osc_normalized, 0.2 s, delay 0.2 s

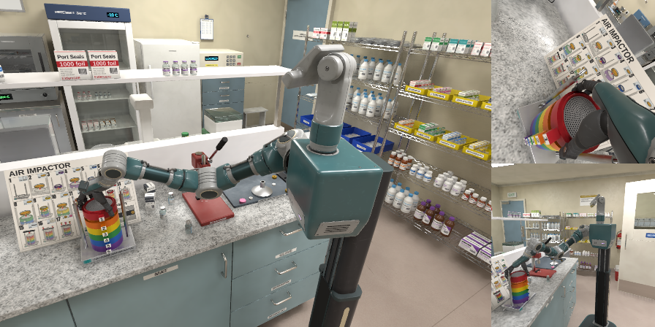R 712 -250 181, -3 0 -100, 84 -54 -2, 96, tips 7 -1 124, 31 108 120, 3 117 116, -20 113 115, -31 122 88. Base. Camera 370 620 789, -17 -88 -45, -99 16 5

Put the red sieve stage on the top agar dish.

[0.001, 0.000, -0.024, 0.000, 0.000, 0.000, -0.75, 0.000, 0.000, 0.000, 0.000, 0.000, 0.000, 0.000, 0.000, 0.000, 0.000, 0.000, 0.000, 0.000, 0.000, 0.000, 0.000, 0.000, 0.000]
